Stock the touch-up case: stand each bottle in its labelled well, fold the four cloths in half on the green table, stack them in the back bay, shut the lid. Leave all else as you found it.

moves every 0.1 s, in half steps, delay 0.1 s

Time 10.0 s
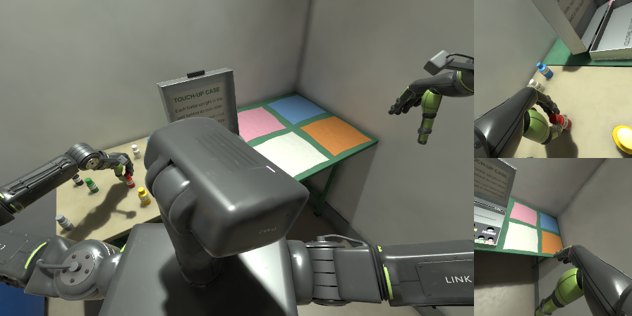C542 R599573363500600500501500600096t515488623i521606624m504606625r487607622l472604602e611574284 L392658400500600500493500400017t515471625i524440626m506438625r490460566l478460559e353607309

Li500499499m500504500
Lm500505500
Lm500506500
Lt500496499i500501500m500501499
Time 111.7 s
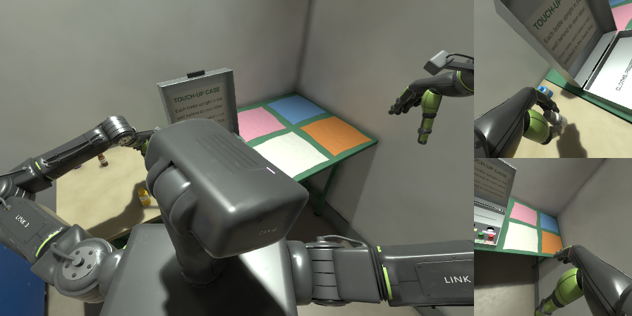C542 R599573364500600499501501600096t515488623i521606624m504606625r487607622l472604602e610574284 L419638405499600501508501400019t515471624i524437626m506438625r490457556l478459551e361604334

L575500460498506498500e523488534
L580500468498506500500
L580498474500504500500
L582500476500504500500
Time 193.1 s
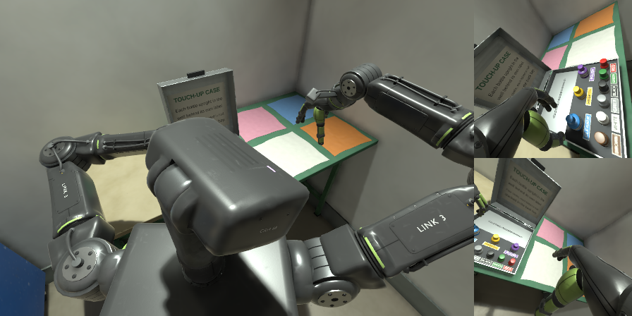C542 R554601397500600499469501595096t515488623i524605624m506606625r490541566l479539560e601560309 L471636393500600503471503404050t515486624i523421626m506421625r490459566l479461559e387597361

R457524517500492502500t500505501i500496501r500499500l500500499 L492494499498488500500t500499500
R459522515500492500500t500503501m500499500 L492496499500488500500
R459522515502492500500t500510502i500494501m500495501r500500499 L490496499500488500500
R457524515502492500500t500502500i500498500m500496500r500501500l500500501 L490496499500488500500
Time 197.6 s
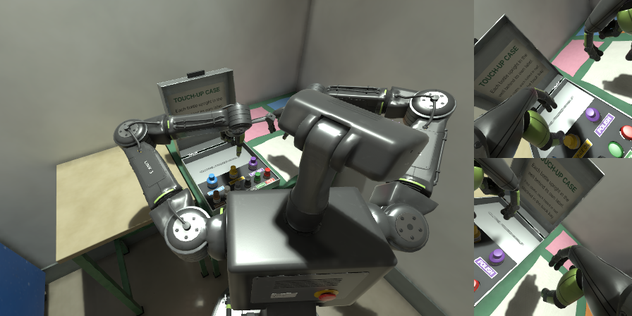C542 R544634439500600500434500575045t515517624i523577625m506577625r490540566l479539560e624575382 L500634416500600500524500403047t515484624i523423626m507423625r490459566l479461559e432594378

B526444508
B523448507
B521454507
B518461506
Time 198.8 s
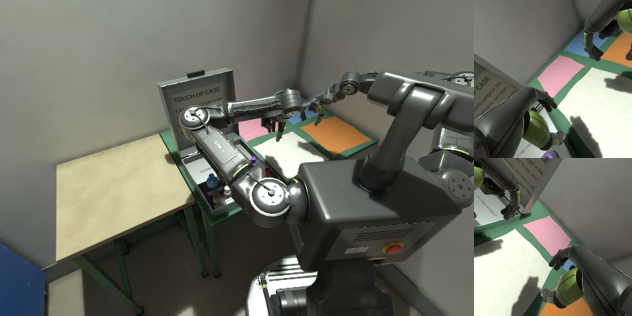C542 R578634461500600500431500572045t515517624i523577625m506577625r490540566l479539560e661575407 L535634435500600500528500404047t515484624i523423626m507423625r490459566l479461559e468594394

hold
hold
hold
R507496487
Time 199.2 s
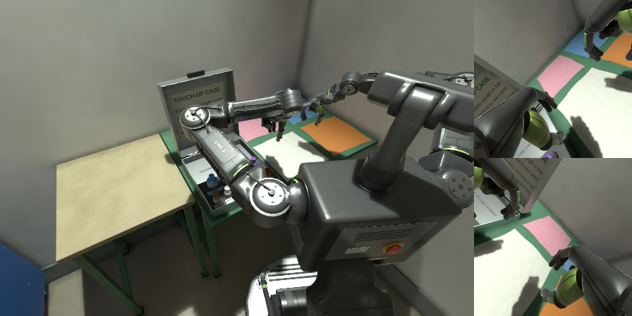C542 R578634461500600499431500573045t515517624i523577625m506577625r490540566l479539560e661575407 L536634435500600500528500404047t515484624i523423626m507423625r490459566l479461559e469594394

R516494479
R528492468
R535490457500498500500
R542488447
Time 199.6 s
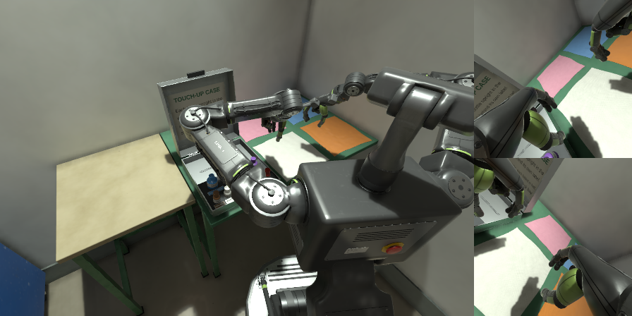C542 R581633457500600500431500573045t515517624i523577625m506577625r490540566l479539560e665574404 L536634435500600500528500404047t515484624i523423626m507423625r490459566l479461559e469594394

R548486442
R550488440500498500500
R549488438
R549486438500498498500e556520452
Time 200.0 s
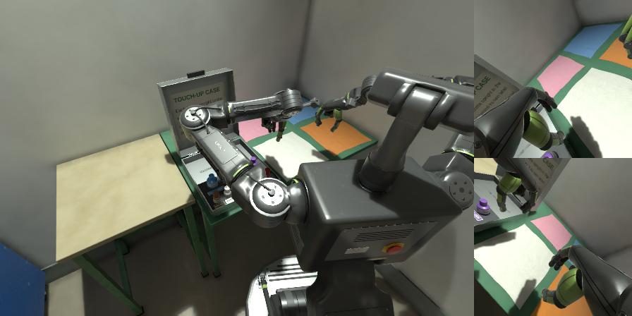C542 R591631445499600500430499572045t515517624i523577625m506577625r490540566l479539560e677574394 L536634435500600500528500404047t515484624i523423626m507423625r490459566l479461559e469594394

R551486438
R549488438
R548488440498498498500
R542488447
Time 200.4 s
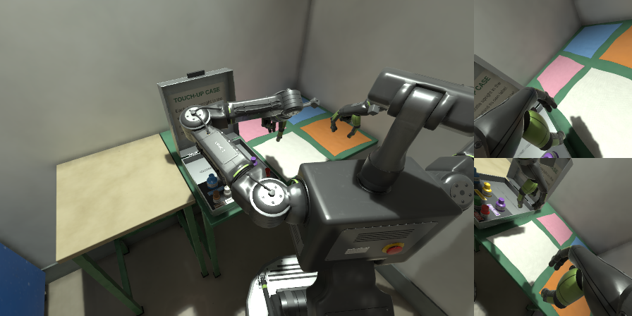C542 R602629431500600501430499571045t515517624i523577625m506577625r490540566l479539560e689579382 L536634435500600500528500404047t515484624i523423626m507423625r490459566l479461559e469594394

R537490455500498500500
R527492466
R518494475
R509496485
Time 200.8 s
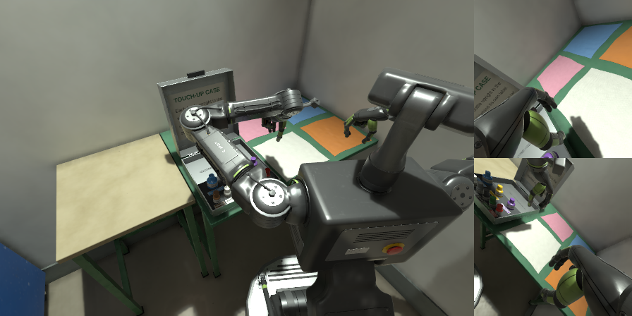C542 R611627421499600501429499570045t515517624i523577625m506577625r490540566l479539560e697585372 L536634435500600500528500404047t515484624i523423626m507423625r490459566l479461559e469594394

hold
hold
hold
hold
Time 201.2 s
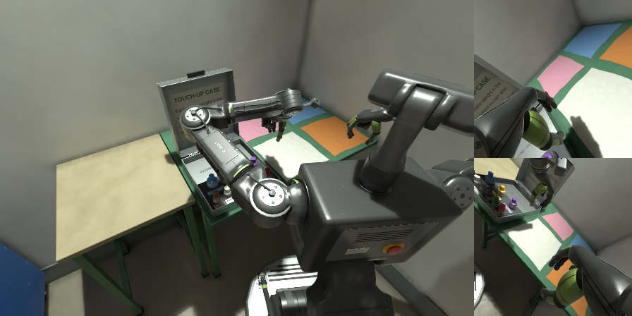C542 R612627420499600500429500570045t515517624i523577625m506577625r490540566l479539560e698587371 L536634435500600500528500404047t515484624i523423626m507423625r490459566l479461559e469594394

hold
R500496500
R504496502500502500500
R510496505500504500500
R515494509502508502500
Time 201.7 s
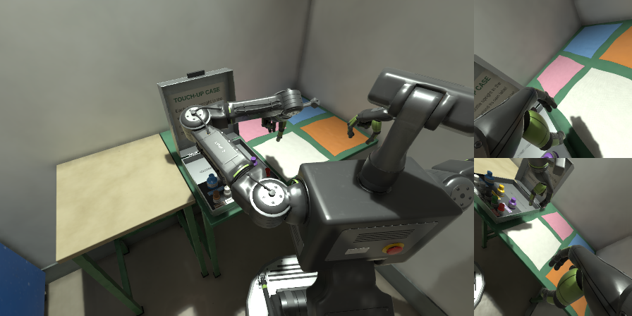C542 R613626420499600500429500571045t515517624i523577625m506577625r490540566l479539560e698587370 L536634435500600500528500404047t515484624i523423626m507423625r490459566l479461559e469594394

R521492512502510502500
R527492514502512504500e508508479
R531492518502514504500e510508475
R536492519502516506500e510514475
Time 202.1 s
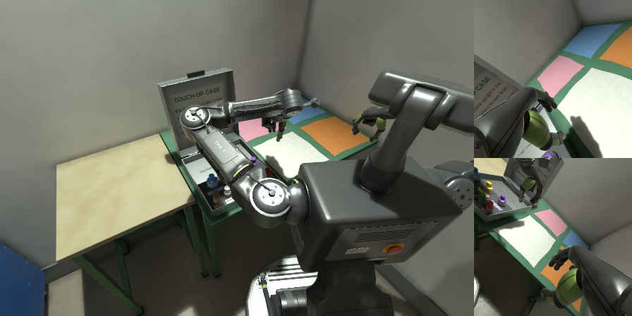C542 R618625423497600501435497576045t515517624i523577625m506577625r490540566l479539560e700589367 L536634435500600500528500404047t515484624i523423626m507423625r490459566l479461559e469594394

R540494519501518508500e512520473
R544494521501518508500e512522473
R544496523501518508500e514530475
R544498523501518510500e512534477
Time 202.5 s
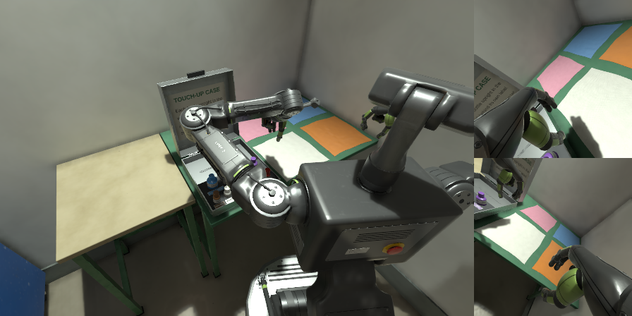C542 R627624428491600503446493584045t515517624i523577625m506577625r490540566l479539560e702593361 L536634435500600500528500404047t515484624i523423626m507423625r490459566l479461559e469594394

R544500521501518512500e510542479
R542504521501518514500e509548481
R538510521499516516500e505552488
R532512522497514516500e506550496
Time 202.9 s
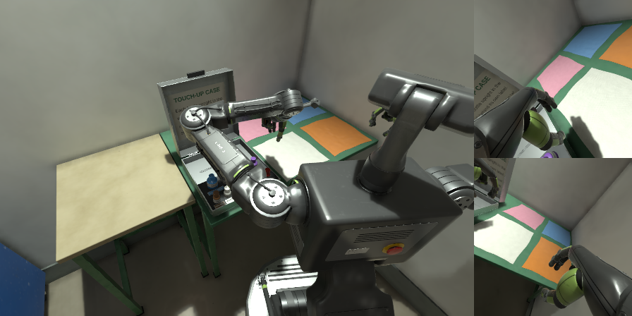C542 R637625433481598505459488591045t515517624i523577625m506577625r490540566l479539560e705603356 L536634435500600500528500404047t515484624i523423626m507423625r490459566l479461559e469594394

R524516524497512516500e500552502 Le500500500
R512520525497510516500e497558510
R500520526495506516500e492556523
R490522529495502516500e488554529
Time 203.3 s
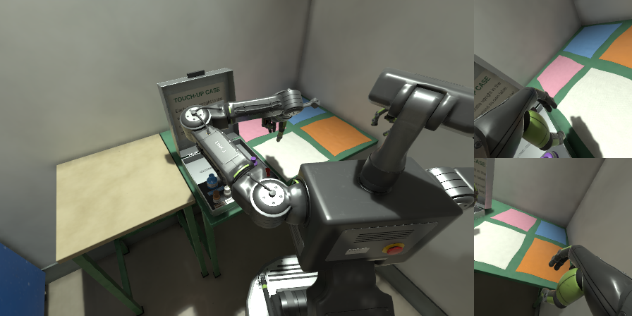C542 R641630439469595504469486594045t515517624i523577625m506577625r490540566l479539560e705615357 L536634435500600500528500404047t515484624i523423626m507423625r490459566l479461559e469594394

R478524530495498514500e485552535
R466522531495496512500
R454518532497494510500e476540552
R442516530497490508500e472532556
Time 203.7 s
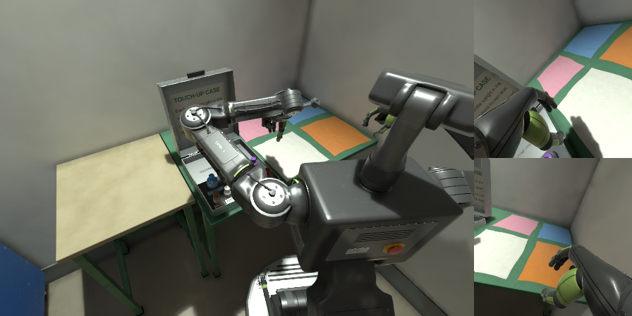C542 R635635446459591499468486594045t515517624i523577625m506577625r490540566l479539560e701626365 L536634435500600500528500404047t515484624i523423626m507423625r490459566l479461559e469594394

R434512529498488506500e469522561
R430508527500486502500e467512563
R426504524500484498500e465506565
R423500522500484494500e463494567
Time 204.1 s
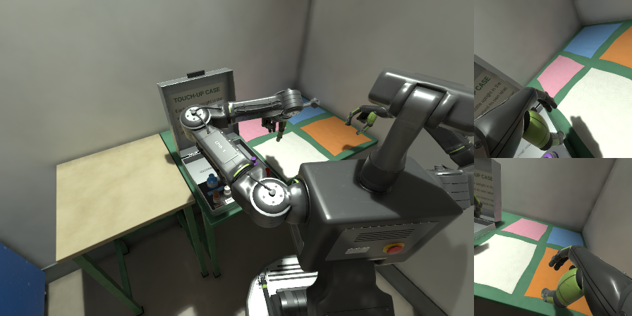C542 R620638453456590493459487590045t515517624i523577625m506577625r490540566l479539560e695632379 L536634435500600500528500404047t515484624i523423626m507423625r490459566l479461559e469594394

R423496518501484492500e461484565
R425494514503484490500e461476561
R429494511505486486500e460472557
R434492509507486483500e460466553
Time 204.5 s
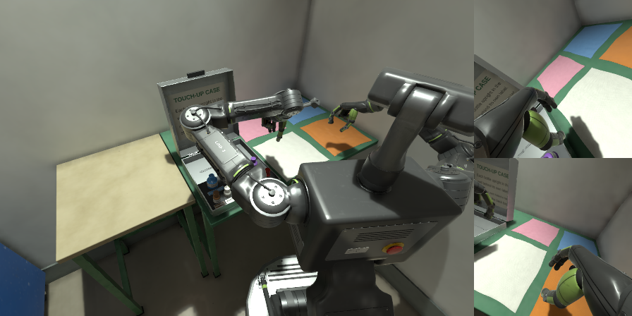C542 R604638457464593489447490584045t515517624i523577625m506577625r490540566l479539560e686629393 L536634435500600500528500404047t515484624i523423626m507423625r490459566l479461559e469594394

R440490509507488483500e461462547
R446490508507490483500e463462541
R452492506509490483500e467460535
R460492505509490481500e468458530
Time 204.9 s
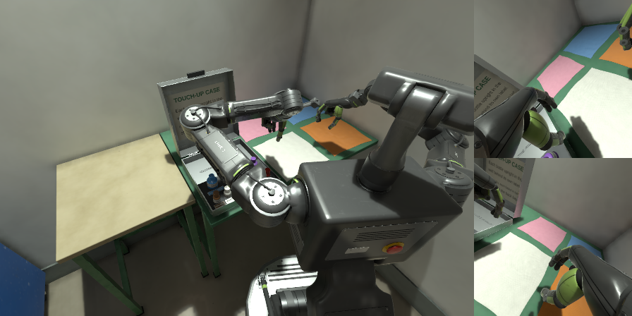C542 R592637459478597490438494579045t515517624i523577625m506577625r490540566l479539560e677621404 L536634435500600500528500404047t515484624i523423626m507423625r490459566l479461559e469594394

R468490504509492483500e470456526
R474490504509494485500e473464520
R478490504507496485500e477468518
R482492505507498487500e481466511
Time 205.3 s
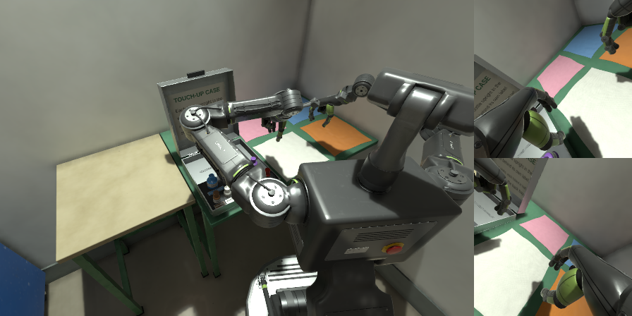C542 R586635461491600495433497575045t515517624i523577625m506577625r490540566l479539560e671612410 L536634435500600500528500404047t515484624i523423626m507423625r490459566l479461559e469594394

R488494503507498489500e485478509
R492492501505498492500e486480507
R494494500504498494500
hold
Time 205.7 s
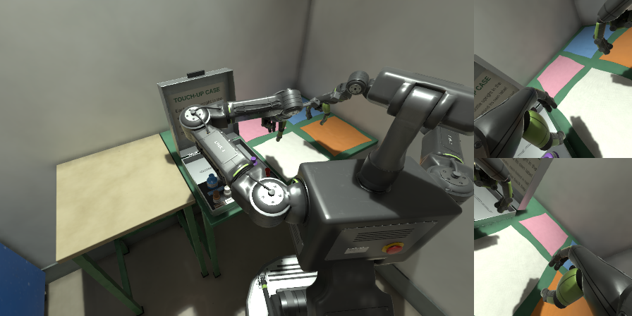C542 R584634462499600499432500574045t515517624i523577625m506577625r490540566l479539560e667606412 L536634435500600500528500404047t515484624i523423626m507423625r490459566l479461559e469594394

hold
hold
R500510500 L502512498
R498526500500502500500 L502526500500498500500
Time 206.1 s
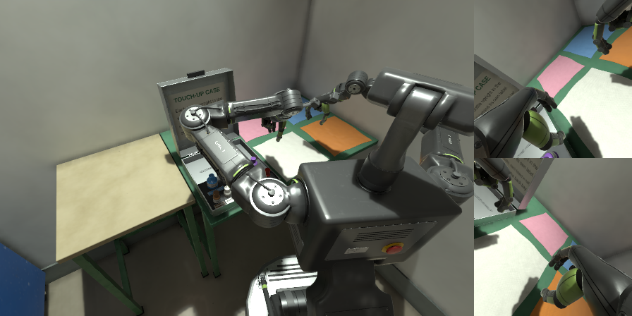C542 R583634463500600500432500573045t515517624i523577625m506577625r490540566l479539560e667605412 L536634435500600500528500404047t515484624i523423626m507423625r490459566l479461559e469594394

R496542500 L502542502502496500500
R496552500502502500500 L502554502502496500500
R496558500502502502500 L504560500502496500500
R496562500502502502500 L504560500502496500500
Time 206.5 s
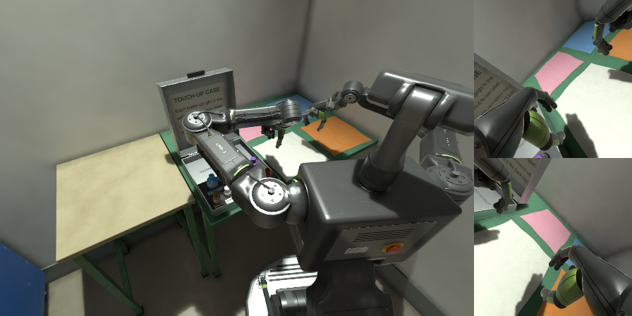C542 R583645463500600501433500574045t515517624i523577625m506577625r490540566l479539560e667609412 L536645436500600500531500405047t515484624i523423626m507423625r490459566l479461559e469599396

R496562500 L504562502502496500500
R496560500500502500500e500524498 L504562502502494500500e511528509
R496554500500504500500e496520500 L504554502
R496546500e500520498 L504546500500498500500
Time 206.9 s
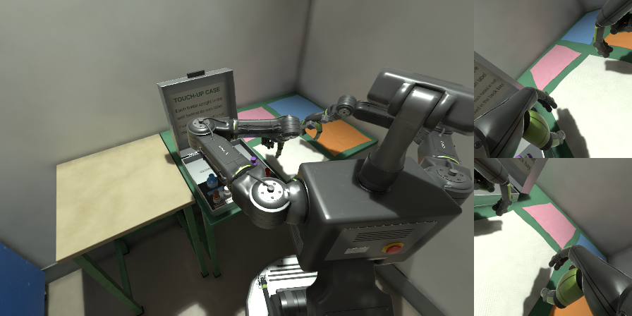C542 R582659464499600501434499575045t515517624i523577625m506577625r490540566l479539560e667616412 L537659436500600501534501406047t515484624i523423626m507423625r490459566l479461559e471606398

R498534498 L502534498500498500500
R498520498502500502500 L500520500
R498512498 L500512500
R500510498 L500512498
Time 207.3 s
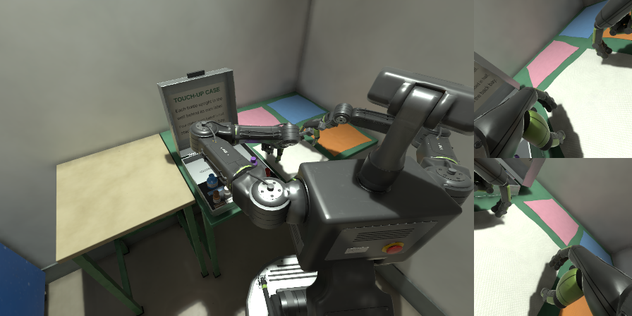C542 R581666464499600501435498576045t515517624i523577625m506577625r490540566l479539560e667620412 L538666437500600501535501406047t515484624i523423626m507423625r490459566l479461559e472610399

R500510500 L500512498
R500512498 L498510498
R500512498 L500510498
R500510498 L500510498
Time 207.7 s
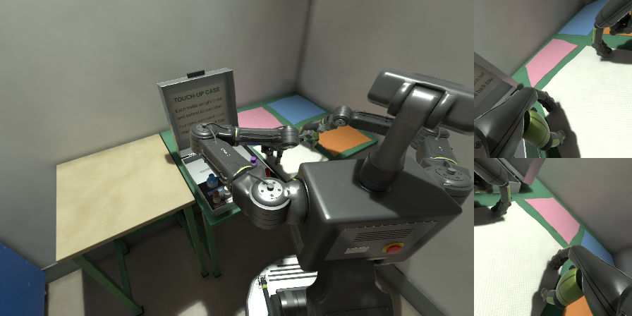C542 R581669464499600502435498576045t515517624i523577625m506577625r490540566l479539560e667621411 L538669437500600501535501406047t515484624i523423626m507423625r490459566l479461559e472612399

hold
L498506500500498502500t501500500
hold
hold
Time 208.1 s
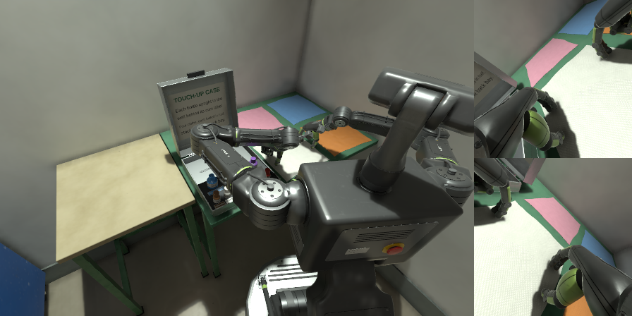C542 R581669464499600502435498576046t515516624i523577625m506577625r490540566l479539560e667621411 L538669437499600501536501407047t514485624i523423626m507423625r490459566l479461559e472612399

Rt500501500 L500504498i500501500
R502504498t500507500i500497500m500497500r500500499l500500499 Lt501490499i500506499m499505499r500500499
R502502498t500504500m500496500r500500499l501500500 Lt502477496i499512498m499511497r500500497l500500498
Rt501511499i500495499m500495499l500500499 Lt504464490i499518496m499517495
Rt500502500i500499500m500499500r500500501l500500501 Lt504465489i499516496m500515495r500500497l501500497
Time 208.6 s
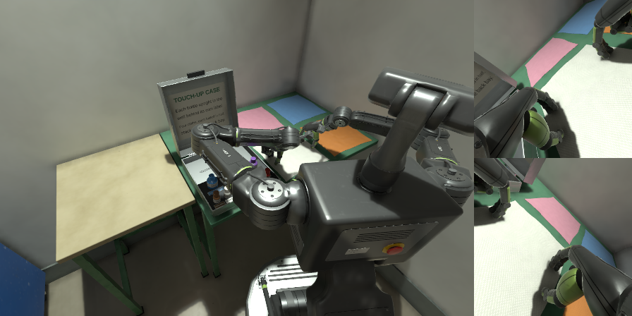C542 R581669464499600501435498576041t515518624i523574625m506574625r490540566l479539559e667621411 L538669436499600501536501407029t515475623i523431624m506430623r490459564l479461558e472612399

Rt501511498i500495499m500496499r500500499l500500499 Lt502484495i499510498m500509498r500500497
Rt500501500i500501500m500500501r500500501l501500500 Lt499504503i500503500m500502501l501499497
Rt500511499i500496500m500496500r500500499l501500499 Lt499511506i500500501m500499503r500500497
Rt500500501i500503501m500502501r500500501l500500501 Lt499511506i501499502m500498503l500500498
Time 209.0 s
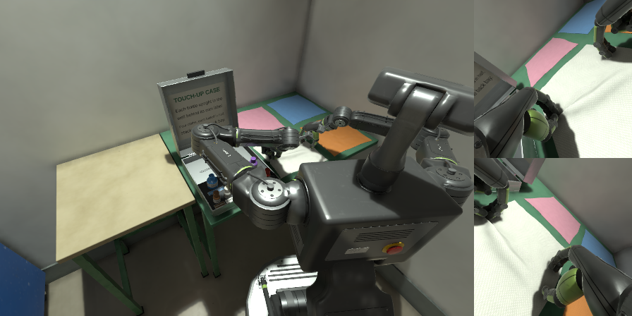C542 R581669464499600501435498576037t515520624i523571625m506571625r490540566l479539559e667621411 L538670437499600501536502407000t517454618i522441623m506441621r490460561l479460555e472613399

Rm499500500 Lt499508504l500500498
Rt500502500i500501500m500501500 Lt499508502i501496501m500497501r500500501l501500500
Lt499511502i501491501m500493501r500500502l500500502
Rt500503500 Lt499514502i501488502m500490502r500500506l500501505
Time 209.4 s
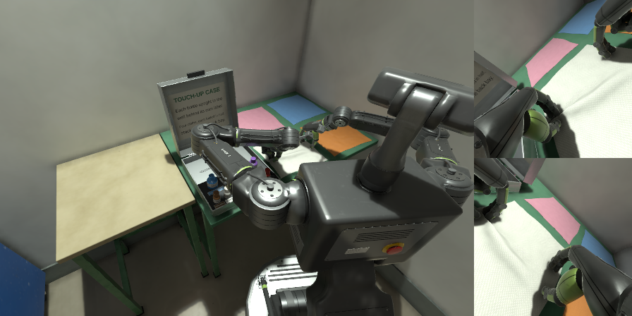C542 R581669464499600502435498576037t515520625i523572625m506571625r490540566l478539560e667621411 L538670437499600502536502407009t516464622i523441624m506438624r490460560l479460554e472612399

Rt500504500 Lt499514503i500489502m500490502
Lt500514502i500491501m501492501r500500504l500500504
Lt500513502i500492501
Rt500504499 Lt500513501m501496500
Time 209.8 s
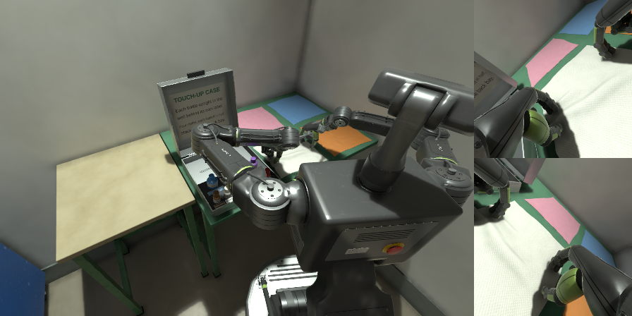C542 R581669464499600501435498576036t515520625i523572625m506571625r490540566l478539560e667621411 L538669437499600502536502407029t515472624i523429625m506428625r490460565l479461559e472612399

Lt500510501i500499500m500501500
Rt500508499i500498500m500497500r500500499l500500499 Lt500499500i500502499
Rt500501500m500498500r499500500 Lt501490499i500506499m499505499r500500498l500500498
Rt500510498i500496499m500496499r500500499 Lt502482496i499509498m499508498r500500497
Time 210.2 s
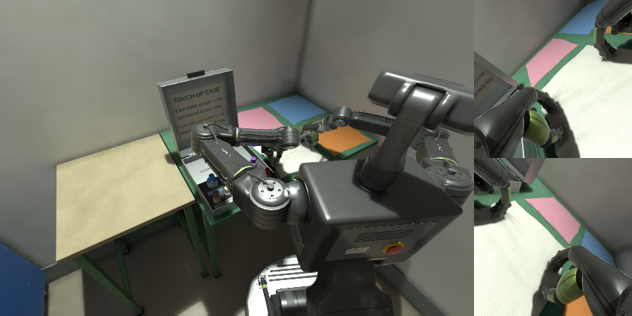C542 R581669464499600501435498576035t515521624i523571625m506570625r490540566l478539560e667621411 L538669437499600502536502407032t515475624i523428625m507428625r490460566l479461560e472612399

Rt500502500i500501500m499500500r500500501l501500500 L498504498t502477494i499511498m499510497l501500497
Rt500510498i500497499m500496499r500500499l501500499 Lt502483495i499507499m500507498r500500497l501499497
Rt501516496i499494499m500494498r500500497l501500497 Lt500497500i500503500m500502500r500500497
Rt501520495i499492498m500493497 Lt499506502l501499498
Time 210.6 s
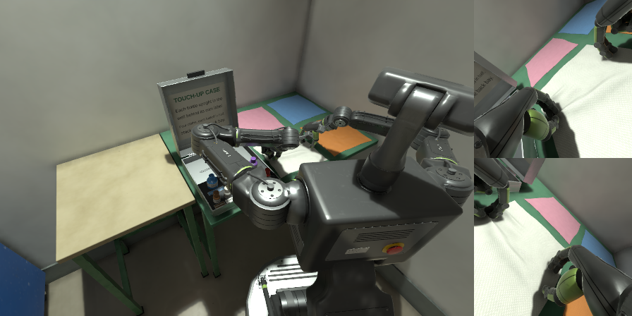C542 R581669464499600501435498576030t515523624i523569625m506567624r490540566l479539559e667621411 L538670437499600502536502407003t517454619i523436624m506437622r490460562l479460556e472613399

Rt500500501i500502501m500501501r500500501l500500501 Lt499507503i501500500m500498501l500500499
Rt500501501i500500501m500498501r500501501l500500501 Lt499510503i500499501m500498501r500500502l501500501
R500498498t499487504i501504502m500505503r500500502l500500502 Lt499512503i501497501m500497502r500500504l500500503
Rt499488503i501503501r500500501l500500501 Lt499513503i500496502m500497502l500500503
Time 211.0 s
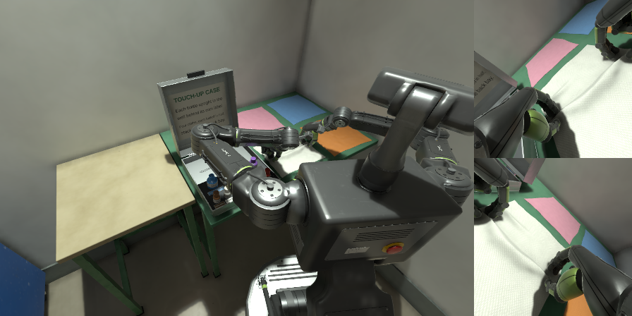C542 R581669464499600502435498576015t516534622i523565625m506564624r490540565l479539558e667622411 L538670437499600502536502407012t515463622i523436624m506435624r490460562l479460555e472612399

Rt499486503m500504501 Lt500512502r499499503
Rt499487502l500500501 Lt500512502i500496501m501497501r500500502l500500502
Rt499488502i500499500 Lt500511502i501496501m501497501
Rt499489501i500499500 Lt500511502i501495501l500501501
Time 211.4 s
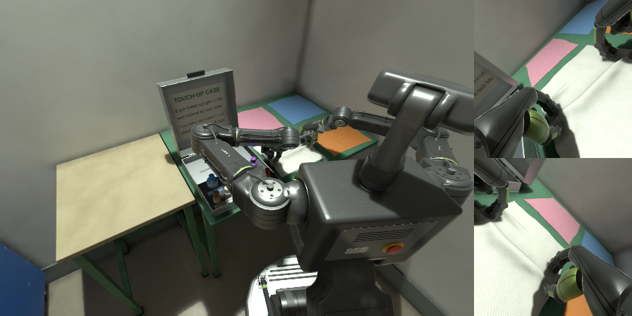C542 R581669464498600502435497576025t515528624i524568626m506567625r490540566l478539559e667621411 L538669437499600502536502407021t515470624i523434625m506434625r490460565l479460559e472612399

Rt500497501i500497500m500498500 Lt500509502i501498501m500500501
Rt500498500
Rt500504499m500498499 Lt500498500i500503499m500502499
Rt501512497i499495498m500495498r500501498l501500498 Lt501488497i499508498m499507498r500500498l500500498
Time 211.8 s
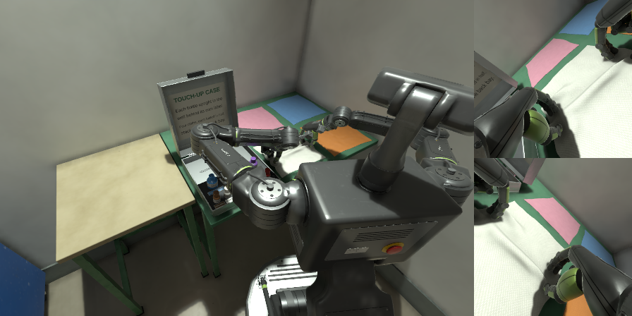C542 R581669464499600502435498576024t515527624i524566626m506566625r490540566l478539560e667621411 L538669437499600502536502407024t515472624i524433626m507433626r491460566l479461559e472612399

Rt502520494i499491497m500492496r500500497 Lt502480494i498512497m499510496r500500497l501500497
Rt502522493i499490497m500491497l501500497
Rt501515495r500500497l501500497 Lt501489496r500500497l501499497
Rt500504499i499498500m500498500r500500497 Lt500501501i500502500m500500501r500500497
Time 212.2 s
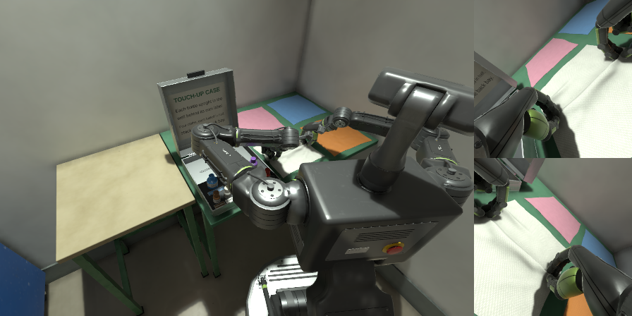C542 R582669464499600501435498576000t517543620i523558623m506558622r490540563l479539557e667622411 L538670437499600502536502407000t517455620i523442624m506443622r491460563l479461556e472612399

Rt500506498i499497499m500497499r500500497l501500498 Ll500500498
Rt500505499i499497500m500497500r500500497l500500498 Lt499504502r499500497l500500498
Rt501510496i499494498m500494498l500500498 Lt500496499i500505499m500503499l500500498
Rr500501497l500501498 Lt500496499i500504499m500503499r500499497l500499498
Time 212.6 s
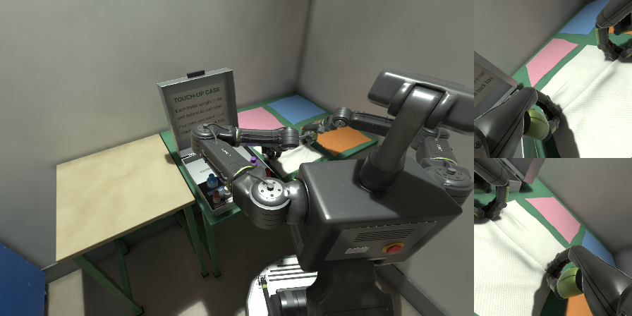C542 R581669464499600502435498576000t516543621i523558624m506558623r490540560l479539554e667622411 L538669437499600502536502407000t516457621i523442624m506442623r490460560l479460554e472612399

Rt501516493i499490496m499491496 Lt501490496i499508497m500506498r500499498
Ri499490497m499492497l500501499 Lt501489496i499509497m500506498l500499499
Rt503524487i498485494m499488494r499501499l500501499 Lt502483491i498512495m500509496r500499499l500499499
Rt503526485i498483493m499486493 Lt502483491i498511496m500509496
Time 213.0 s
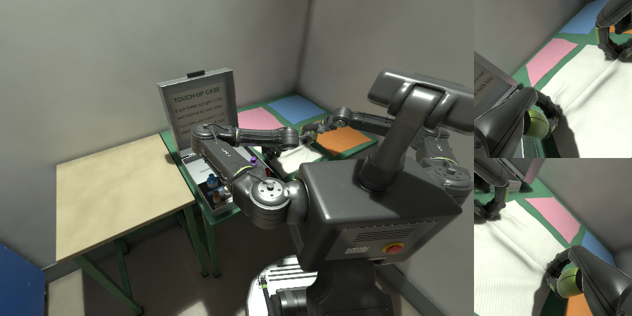C542 R581669464499600502435498576000t517544621i523558624m506556623r491541557l479540552e667622411 L538670437499600502536502407000t516452620i523446623m506446622r490459557l478459552e472613399

Rt503528485i498482493m499486493r499501499l500501499 Lt504478487i497514494m499512494r500499499
Rt503528484i497482493r500501499l500501499 Lt504477487i497515494m499512494r499499499
Rt502528484 Lt504477486m499512494
Rt502527484i495481492m501493497r500502499 Lt505476486i497516493m500513494r499499499
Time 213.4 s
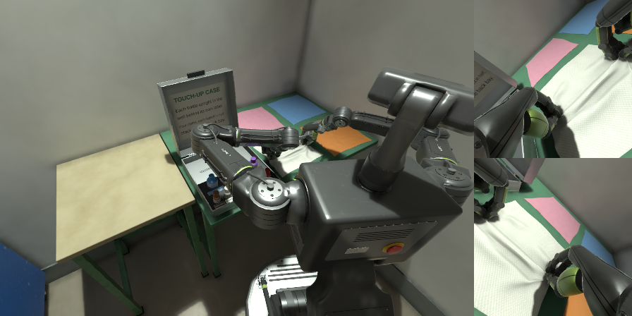C542 R581669464498600502435498576000t518546621i524558625m504548619r490542556l478542551e667622411 L538670437499600502536502407000t516451619i524447624m506447622r490458556l478458551e472612399

Ri496480492 Lr500499499
Rt503527484
Rt501528484i495478491m498491495 Lt503476486i492514494
hold
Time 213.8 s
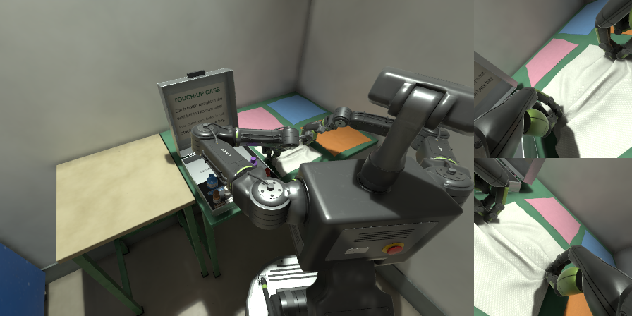C542 R581669464498600502435498576000t519550619i519559626m506544619r490543556l478542551e667622411 L538669437499600502536502407000t517449619i528448624m504456619r490457556l478458551e472612399

Rt501521487i500476490m500497499 Lt503476485m501505497
Rt500519488
Lt503476484i491515493m501506497
Lt502484489m499505498
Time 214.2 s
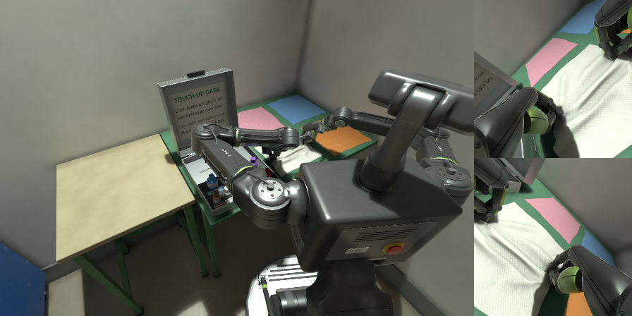C542 R581669464498600502435497576000t517556617i522559626m505540616r490543556l478542551e667622411 L538670437499600501536502407000t518441616i526452623m506457618r490457556l478458551e472613399

hold
Ri497477490 Lt503485490
hold
hold
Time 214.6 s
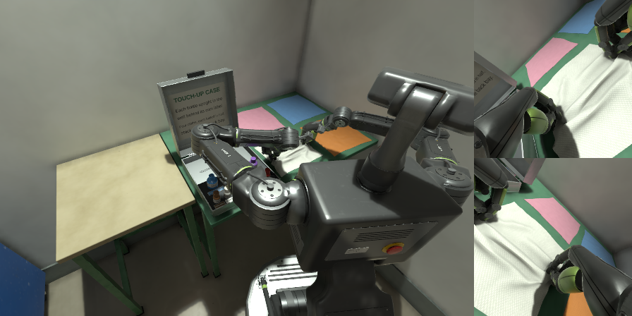C542 R581669464498600502435498576000t515559616i524555625m505540617r490543556l478542551e667622411 L538670437499600501536502407000t518440616i525454622m505458618r490457556l478458551e472613399

Rt505513492i496486493
hold
R500496498m500498499 L500496498
R500488498t505512492 L500490498
R500482498 L500484498t502485490
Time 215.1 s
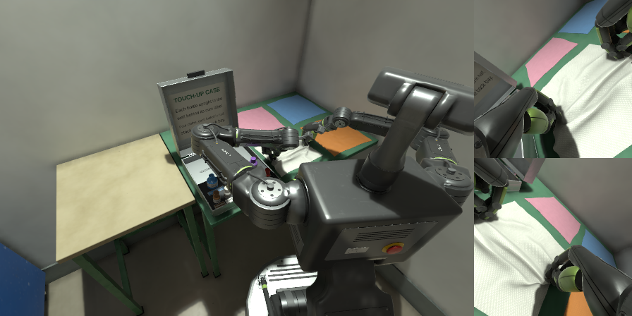C542 R581669464499600502435498576000t514562615i523548623m505541617r490543556l478542551e667622411 L538670437499600501536502407000t518440616i525454622m505458618r490457556l478458551e472613399

R500478498i496487494m500497499 L500480498
R500478498t503513491i496487494 L500478498
R500478498 L500478498t502485490
R500478498i495490495m500496498 L500478498m499505498
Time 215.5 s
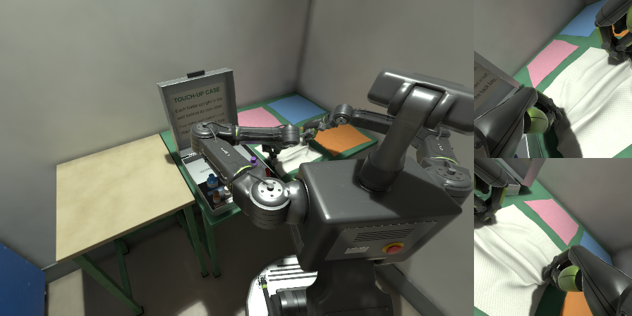C542 R581665464499600502435498576000t517562615i525547622m505541618r490543556l478542551e667620411 L538666437499600501536502407000t518440616i525454622m505458618r490457556l478458551e472611399

R498478500i495489495 L500478500
R498486500 Li494510495m499505497
Rt502508495i496492496m500499499r500501498l500501499 Lt502484489i494511495
R500498498t500501500i497497498m500502501l500501498 L500498498t501487493i495508497m499503498r500499499l500499499
